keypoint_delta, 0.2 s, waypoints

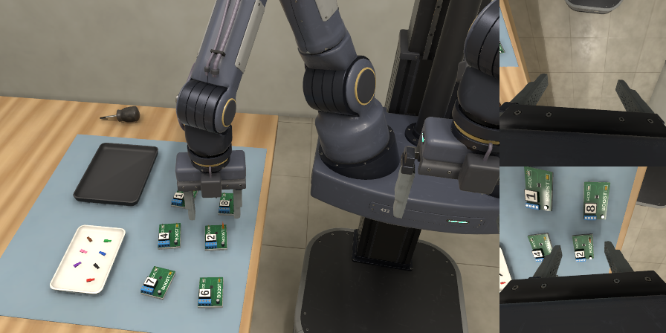R -65 637 595, 0 100 0, 100 0 5, 68. L 240 437 403, 0 100 0, 98 0 -21, 110. Camera 692, 0 67 74, 100 0 0

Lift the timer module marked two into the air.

R501518499512500501488500501 L500500500500500500500500500
